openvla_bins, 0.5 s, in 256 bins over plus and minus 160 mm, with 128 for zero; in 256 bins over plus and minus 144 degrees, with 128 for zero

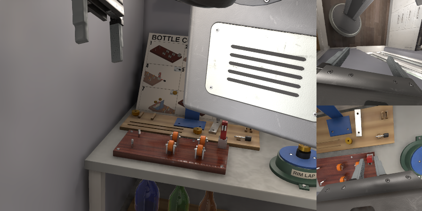R 190 31 1038, 0 79 61, 99 9 -12, 28. L -101 -104 646, 8 98 -19, -36 -15 -92, 110. Camera 1358, 5 -93 -35

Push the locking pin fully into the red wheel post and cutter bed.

159 117 157 126 98 116 65 128 128 128 128 128 128 255
